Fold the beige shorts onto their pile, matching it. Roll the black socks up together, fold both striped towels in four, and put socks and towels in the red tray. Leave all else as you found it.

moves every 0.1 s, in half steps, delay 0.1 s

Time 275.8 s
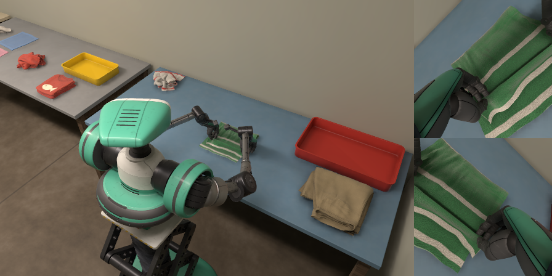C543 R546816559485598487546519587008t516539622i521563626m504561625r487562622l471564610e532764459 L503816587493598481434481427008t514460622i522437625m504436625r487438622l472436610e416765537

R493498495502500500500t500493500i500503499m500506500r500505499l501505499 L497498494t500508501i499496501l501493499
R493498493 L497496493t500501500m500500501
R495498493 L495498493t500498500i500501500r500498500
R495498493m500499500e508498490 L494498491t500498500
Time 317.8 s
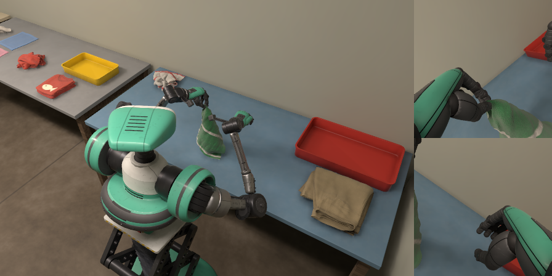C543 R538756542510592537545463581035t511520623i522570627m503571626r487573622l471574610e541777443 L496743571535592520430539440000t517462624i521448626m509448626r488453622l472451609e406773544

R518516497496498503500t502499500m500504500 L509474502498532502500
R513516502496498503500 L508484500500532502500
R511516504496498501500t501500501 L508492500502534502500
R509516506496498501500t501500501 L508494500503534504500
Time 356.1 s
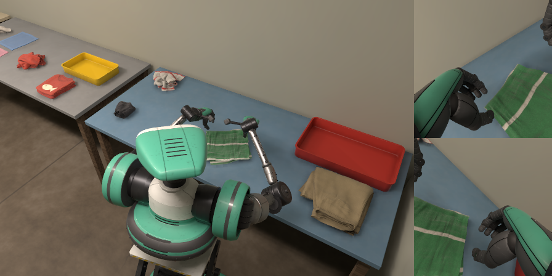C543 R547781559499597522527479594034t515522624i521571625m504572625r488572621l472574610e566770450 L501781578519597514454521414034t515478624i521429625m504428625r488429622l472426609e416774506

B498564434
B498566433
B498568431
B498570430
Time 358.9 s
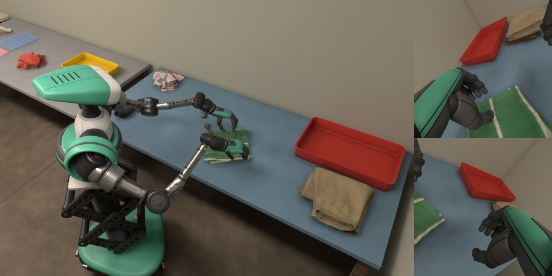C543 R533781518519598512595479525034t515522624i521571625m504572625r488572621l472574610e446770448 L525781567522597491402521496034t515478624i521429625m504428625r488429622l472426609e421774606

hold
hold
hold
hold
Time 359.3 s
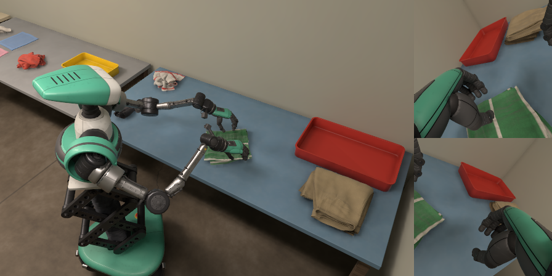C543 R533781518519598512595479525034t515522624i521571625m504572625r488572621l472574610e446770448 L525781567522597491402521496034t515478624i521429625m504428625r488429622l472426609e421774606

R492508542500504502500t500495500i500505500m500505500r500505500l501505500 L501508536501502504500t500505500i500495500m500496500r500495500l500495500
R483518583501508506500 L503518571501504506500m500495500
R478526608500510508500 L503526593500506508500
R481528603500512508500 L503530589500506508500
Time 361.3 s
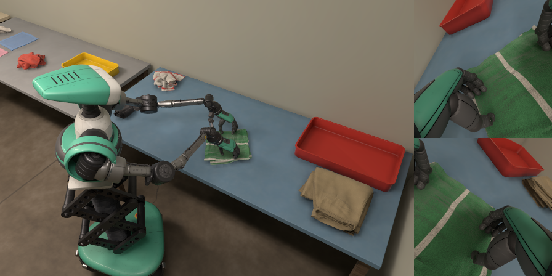C543 R526817556500599510600500503044t515518624i521576625m504577625r487577621l473578610e448767482 L527817600499599490400500507044t515483624i521424625m504423625r488424622l472421609e419772610

R500514500e502500500
L498508500
hold
Lm500501501r500499499
hold
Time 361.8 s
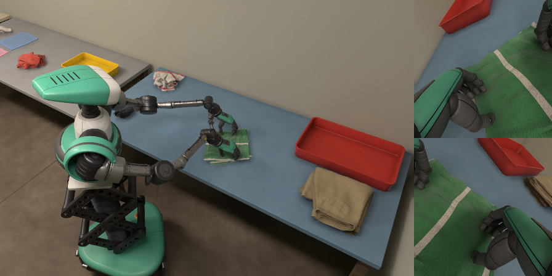C543 R526818556501599511600499503044t515518624i521576625m504576625r488577621l473578610e448767482 L527818600500599490400501507044t515483624i521424625m504423625r488424622l472421609e419773610

Rt500506500i500496500m500495500r500495500l500497500 Lt500494500i500505500m500504500r500505500l500506500
Lt500495500m500505500r500504500
Ri500496500r500495500l500497500 Lt500495500i500505500m500505500r500504500l500506500
Rt500505500i500496500m500496500r500495500l500497500 Lt500496500i500505500m500504500r500505500l500506500
Ri500496500m500496500r500495500l500497500 Lt500496500i500505500m500504500l500505500
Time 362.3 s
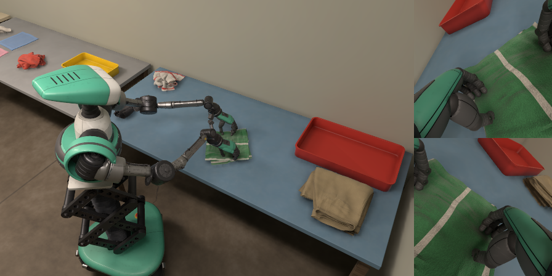C543 R526818556501599511600499503036t515522624i521573625m504572625r488572621l473576610e448767482 L527818600500599490400501507037t515479624i521428625m504427625r488427621l472427609e419773610

Rt500504500i500496500m500496500r500495500l500496500 Lt500495500i500505500m500504501r500504500l500505500
Rt500505500i500496501m500496501r500495500l500496500 Lt500495500i500505500m500504501r500505500l500505500
Rt500505500i500496501m500496501r500495500l500496500 Lt500494500i500506500m500504501l500505500
Rt500505500i500495500m500496501r500495500l500496500 Lt500494500i500506500m500505500r500505500l501505500
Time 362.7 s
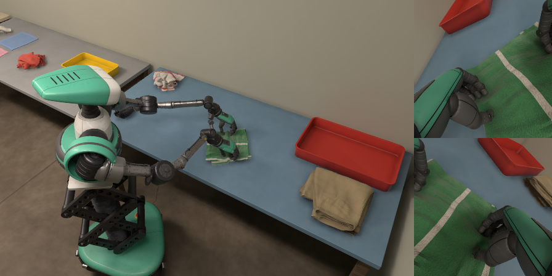C543 R526818556501599511600499503028t515526625i521568625m504568625r488566622l473571610e448767482 L527818599500599490400501507028t515476625i521433626m504432625r488433621l472434609e419773610

Rt500505500i500492499m500495500r500495500l500495500 Lt500494500i500506500m500505500r500505500l501505500
Rt500505500i500493500m500494500r500495500l500495500 Lt500494500i500507500m500505500r500505500l500505500
Rt500506500i500494500m500495500r500495500l500494500 Lt500493499i500507499m500505500r500505500l500505500
Rt500507500i500493500m500495500r500495500l500494500 Lt499493499i500507499m500505500r500505500l500505500
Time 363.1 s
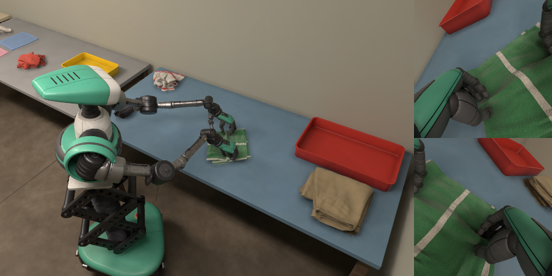C543 R526818556501599511600499503017t515530625i521562626m504563625r488560622l473565610e448767482 L527818599500599490400501507017t516471625i521440626m504438625r488439622l473441609e419773610

Rt500508499i500492499m500494500r500495500l500494500 Lt499493499i500507499m500505500r500505500l500505500
Rt500504499i500491499m500494500r500495500l500494500 Lt500498499m500505500r500505500l500505500
Ri500495498m500494499r500495500l500494500 Li500507499m500505500r500505500l500505500
Rt500514496i499491497m500496498r500495500l500494499 Li500502499m500506499r500505500l500504500
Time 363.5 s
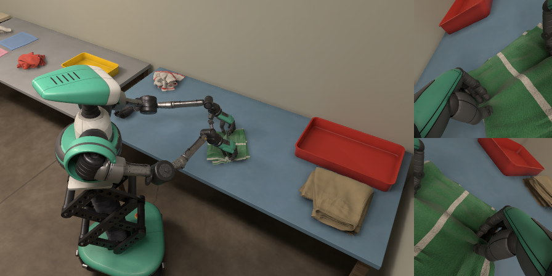C543 R526818556501599511600499503012t515531626i521558627m504558626r487554622l472557610e448767482 L527818599500599490400501507011t515469625i521445626m504442626r488444622l472447609e419773610

R498508498t503532488i498483493m501493496 Lm500506499r500506500
Rt505545477i498475488m501489494 Li500502499m500501499r500505500
Rt505546474i498473487m501488494l500499500 Lt501480494i499512496m501504497
Lt503465486i498520492m501509496
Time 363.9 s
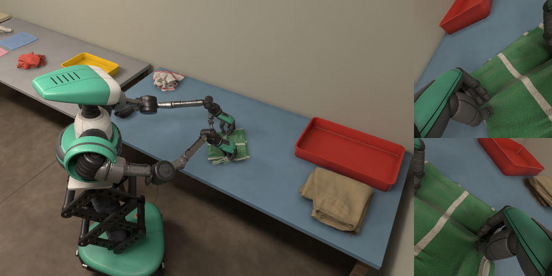C543 R526818556501599511600499503004t517537624i520556626m504557626r487550622l472552609e448767482 L527818599500599490400501507011t516471625i521446626m504445626r487450622l472451609e419773610

Lt505456476i497526487m501512494
Ri497473486m500487493 Lt505457477r500502499
Ri497472486m500486493 Li497526487m500512494
Rr500498499l500499500 Lt505457477i497527487m500513494
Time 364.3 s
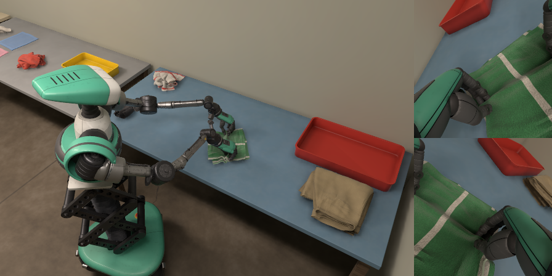C543 R526818556501599511600499503003t518538624i522557627m504557626r487550622l472551609e448767482 L527818599500599490400501507004t516466624i521447626m505446625r487451623l472451609e419773610

Rt504542475 Lt505457476i497528486m501514494
L498510502t505456476
Li497528485m502514493
Lt505455475
Rm503487494
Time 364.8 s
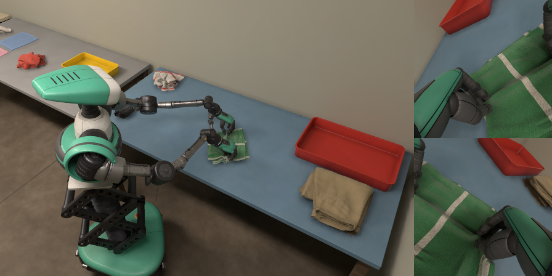C543 R526818556501599511600499503003t518539624i522557627m502556625r487550622l472550609e448767482 L527818599500599490400501507004t516466624i521448626m504447625r487451622l472451609e419773610

Lt505455475
hold
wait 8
R500494500 L498498500
R498482500 L496486501500500500500
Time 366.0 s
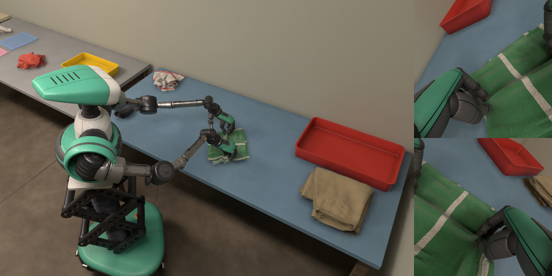C543 R526818556501599511600499503003t518539624i522557627m504557626r487549622l472550609e448767482 L527818600500599490400501507004t516466624i521448626m505447626r487451622l472451609e419773610

R498472500500500500500 L496474501
R498466500 L496468501
R496464501500500498500i497471486 L496464499
R496466501 L496466499
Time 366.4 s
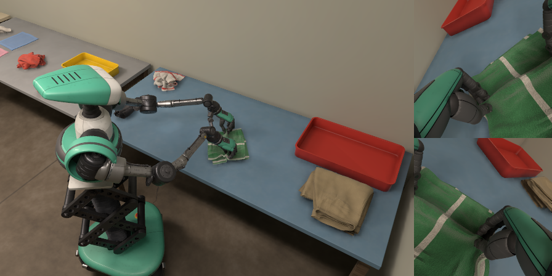C543 R525814556501599511600499503003t518539624i522557627m505557626r487549622l472550609e449767481 L526814600500599490400501507003t516466624i521448626m505447626r487451622l472451609e418773612

R496468501 L498466500500500498500
R496468501 L498468500
R498480498 L498480500
L498492498
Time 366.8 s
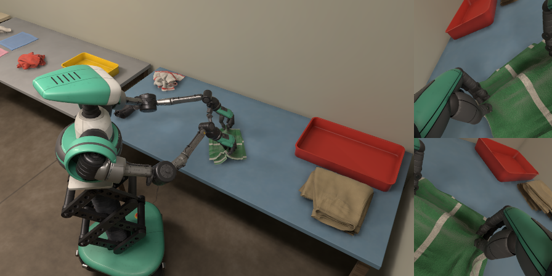C543 R525807556501599510600498503003t518540624i522558627m505557626r487549622l472550609e450765480 L525807600501599490400502507003t516466624i521448626m505447626r487451622l472451609e417772613

hold
R500500500
hold
hold
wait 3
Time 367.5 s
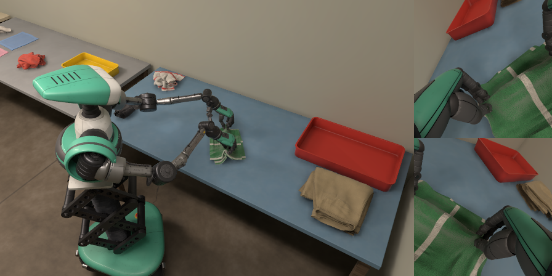C543 R524806556501599510600498503003t518540624i522558627m505557626r487549622l472550609e450765479 L525806599501599490400502507003t516466624i521448626m505447626r487451622l472451609e417772613

R494482499500500498500 L494480499500500498500
R488464500501500496500 L488462500499500496500
R482454499501500494500 L482452501499500494500
R480456500501500494500 L480456500499500494500
R478458500499500494500e505492483 L478458500499500496500i496529485
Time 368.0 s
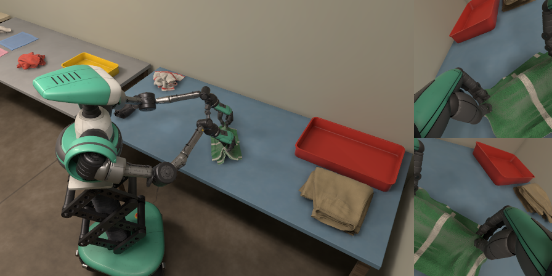C543 R523801556504599511600496503003t518540624i522558627m505557626r487549622l472550609e450765477 L523801600504599489400504507003t516466624i521448626m505447626r487451622l472451609e416772616

R478460500499500496500 L476462501499500496500
R474464501499500496500 L474464501499500496500m500515492
R471468499501500496500 L472466501499500496500
R469468500501500496500 L469468500499500496500
